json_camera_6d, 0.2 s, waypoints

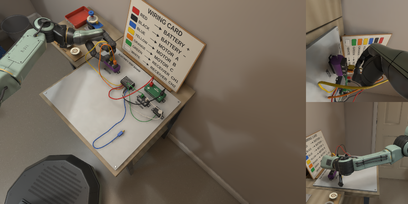R -178 -197 778, 65 70 30, 68 -71 19, 0, tips 22 44 129, 25 64 131, 8 52 90, -14 48 80. Base. Camera 717, 9 -43 -90
{"arm": {"position": [-0.178, -0.197, 0.778], "rotation": [-0.346, -0.080, 0.935, 0.676, -0.712, 0.190], "gripper": 0.000, "thumb": [0.022, 0.044, 0.129], "index": [0.025, 0.064, 0.131], "middle": [0.008, 0.052, 0.090], "ring": [-0.014, 0.048, 0.080]}, "base": [0.000, 0.000, 0.000]}

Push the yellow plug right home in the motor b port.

{"arm": {"position": [-0.179, -0.194, 0.784], "rotation": [-0.347, -0.079, 0.934, 0.676, -0.711, 0.191], "gripper": 0.000, "thumb": [0.022, 0.049, 0.129], "index": [0.026, 0.060, 0.130], "middle": [0.008, 0.052, 0.089], "ring": [-0.014, 0.048, 0.080]}, "base": [0.000, 0.000, 0.000]}
